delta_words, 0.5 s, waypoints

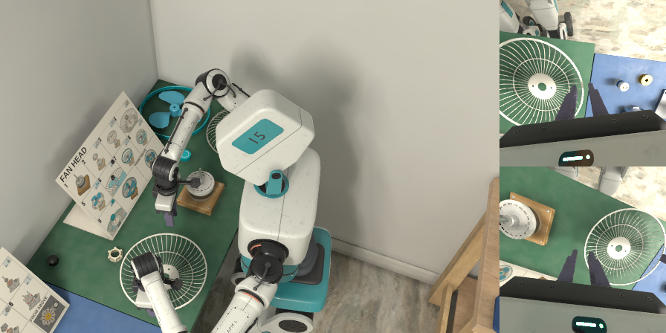R -179 1488 943, 1 100 0, -14 1 -99, 28. L -209 1544 667, 0 100 0, -9 0 -100, 28. Base. Camera 1622, 4 79 61, 100 -5 0

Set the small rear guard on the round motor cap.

R left 5 down 55 near 8 ccw 3 L right 0 close 1 B500500500
